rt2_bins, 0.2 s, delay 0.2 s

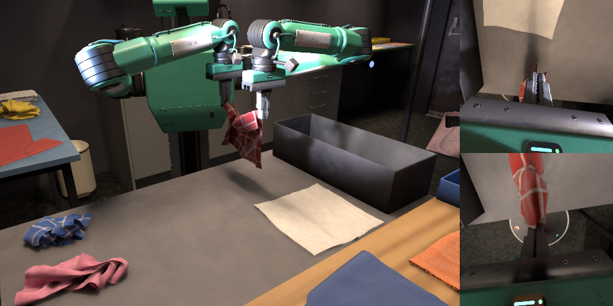R 321 87 256, -1 0 -100, 37 -93 -1, 2. L 503 153 258, 1 -1 -100, 31 -95 1, 2. Base. Camera 1364 -138 534, -90 20 -40, 23 97 -2

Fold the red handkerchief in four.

0 128 129 130 128 128 127 249 128 129 130 128 129 129 243 128 128 128
